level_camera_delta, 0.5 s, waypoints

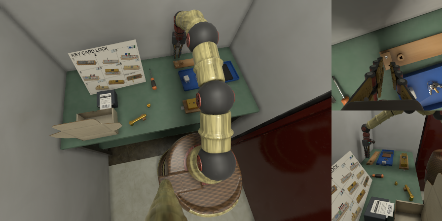R 87 838 804, 0 100 0, 100 0 -7, 16. Base. Camera 939, 0 92 38, 100 0 0

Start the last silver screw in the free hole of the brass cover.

R499558499500500500499 B500500500
